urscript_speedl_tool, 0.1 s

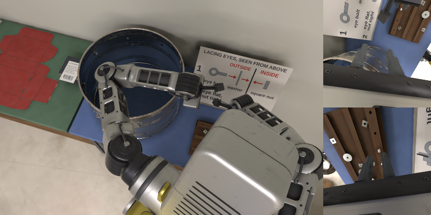R 289 1003 371, -4 100 1, 28 0 96, 20. L 140 809 410, 28 92 29, -20 35 -92, 43. Base. Camera 1117, 1 91 41, 100 -1 0

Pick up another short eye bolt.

speedl(in_tool([-0.014, 0.007, 0.058, 0.01, -0.08, 0.01]), a=5) # right
rq_move(208) # right
speedl(in_tool([0.019, 0.009, -0.002, 0.00, -0.04, 0.06]), a=5) # left
rq_move(156) # left
set_base([0.000, 0.000, 0.00])
